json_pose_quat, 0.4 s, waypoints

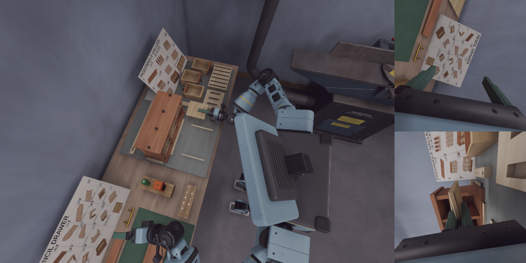R 518 -342 109, 100 -1 0, 0 -10 -100, 7. L 598 382 342, 84 28 -46, 44 15 89, 110. Base. Camera 338 213 1182, 13 -36 -92, -96 -28 -3
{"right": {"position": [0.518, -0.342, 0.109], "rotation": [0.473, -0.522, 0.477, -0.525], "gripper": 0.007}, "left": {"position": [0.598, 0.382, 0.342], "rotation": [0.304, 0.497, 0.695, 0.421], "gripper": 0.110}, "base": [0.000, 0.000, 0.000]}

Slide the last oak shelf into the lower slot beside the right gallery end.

{"right": {"position": [0.540, -0.278, 0.095], "rotation": [0.498, -0.499, 0.501, -0.501], "gripper": 0.000}}
